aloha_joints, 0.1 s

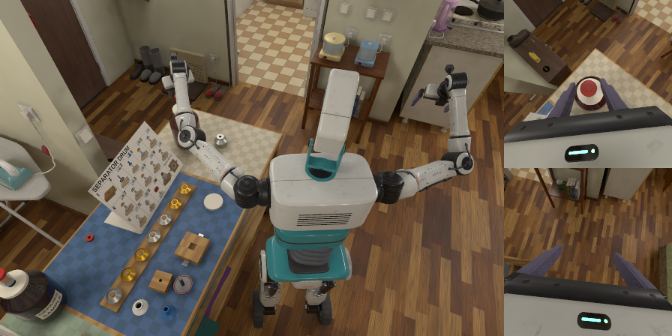R joints 76 73 -35 83 -114 101 18, 510 -586 345, 49 -18 -85, -35 -94 0, 128. L joints 95 44 -53 42 -128 88 14, 670 556 326, 48 22 -85, 41 -91 0, 60. Torso joints 397. Camera -570 243 1269, 63 -2 -77, -4 -100 0
[1.651, 0.763, -0.926, 0.733, -2.240, 1.529, 0.248, 0.47, 1.327, 1.269, -0.605, 1.445, -1.996, 1.770, 0.322, 1.00, 0.397]

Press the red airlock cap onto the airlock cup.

[1.647, 0.764, -0.926, 0.740, -2.239, 1.529, 0.253, 0.47, 1.326, 1.270, -0.605, 1.445, -1.995, 1.769, 0.322, 1.00, 0.397]
